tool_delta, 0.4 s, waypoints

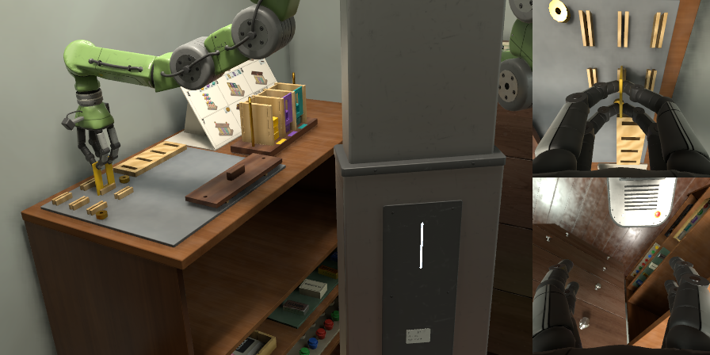R 369 523 1437, 0 100 0, -100 0 -3, 126, tips 18 -74 147, 18 74 147, -18 74 147, -18 -74 147. L -443 582 1458, 0 100 0, -84 0 54, 0, tips 18 6 146, 18 -8 146, -18 -7 147, -18 7 146. Base. Camera 672, -3 41 91, 100 7 0

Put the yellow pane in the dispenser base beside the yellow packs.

R500499500500500500500 L495498477500500500501t500480489i500526484m500530481r500471483 B500500500
